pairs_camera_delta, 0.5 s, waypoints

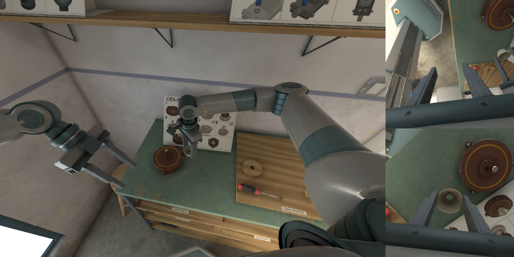R -16 108 704, 0 71 70, -55 -58 60, 56. L -211 145 464, 55 67 50, 21 -69 69, 60. Base. Camera 1587, 0 -71 -70

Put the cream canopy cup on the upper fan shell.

R: position x=-118 y=-22 z=+35 rotation rx=+0.4 ry=+4.7 rz=+4.9 grip=-10 | L: position x=-1 y=+0 z=+0 rotation rx=-0.2 ry=+0.2 rz=+0.1 | base forward=+0 left=+0 turn_left=+0.0
